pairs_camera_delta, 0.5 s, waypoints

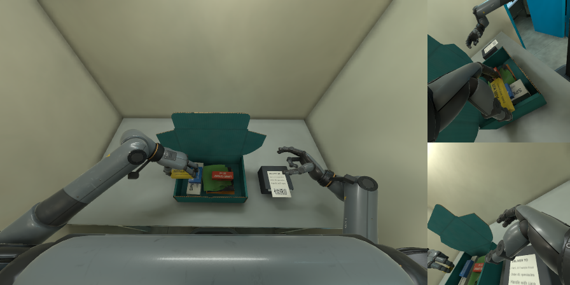R 280 73 570, -98 1 20, 11 -80 58, 80, tips 17 -2 124, 28 95 125, 6 95 125, -13 40 66. L -129 125 576, 3 59 81, -100 3 2, 84, tips 16 2 124, 28 -98 125, 6 -99 125, -13 -42 57. Base. Head 0 54. Camera 678, 0 -58 -81

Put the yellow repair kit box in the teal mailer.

R: position x=+0 y=+0 z=+0 grip=+1 thumb thumb_x=+0 thumb_y=+0 thumb_z=+0 index index_x=+0 index_y=+0 index_z=+0 middle middle_x=+0 middle_y=+0 middle_z=+0 ring ring_x=+0 ring_y=+0 ring_z=+0 | L: position x=+134 y=+31 z=+18 rotation rx=+0.3 ry=+1.3 rz=+0.5 grip=-15 thumb thumb_x=+1 thumb_y=-20 thumb_z=+1 index index_x=-1 index_y=+10 index_z=+1 middle middle_x=+0 middle_y=+10 middle_z=+0 ring ring_x=+0 ring_y=+0 ring_z=+0 | base forward=+0 left=+0 turn_left=+0.0
